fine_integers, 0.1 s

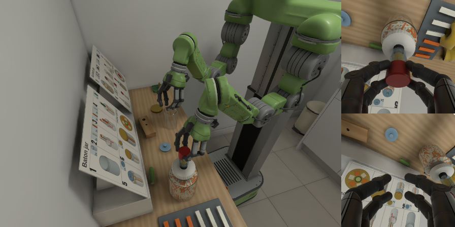R 570 21 318, 39 17 -91, -41 91 0, 22, tips 18 -19 146, 18 19 146, -18 19 146, -18 -19 146. L 595 238 267, 37 1 -93, -8 100 -2, 23, tips 18 19 146, 18 -20 146, -18 -21 146, -18 21 146. Base. Camera 798 581 796, -30 -69 -66, -91 41 -1
57037,2097,31844,-5655,26518,1247,2210,1822,-1894,14637,1842,1916,14633,-1842,1917,14640,-1842,-1894,14612,59530,23846,26742,-1084,27553,-28,2254,1846,1857,14599,1842,-1997,14571,-1842,-2119,14639,-1842,2113,14585,0,0,0

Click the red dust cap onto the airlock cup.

57056,2099,31845,-5653,26521,1250,2218,1822,-1905,14632,1842,1900,14634,-1842,1927,14635,-1842,-1904,14607,59547,23825,26354,-1084,27563,-32,736,1761,-150,13703,2142,1202,12870,-1542,1082,13141,-1542,-986,13186,7,-7,-2
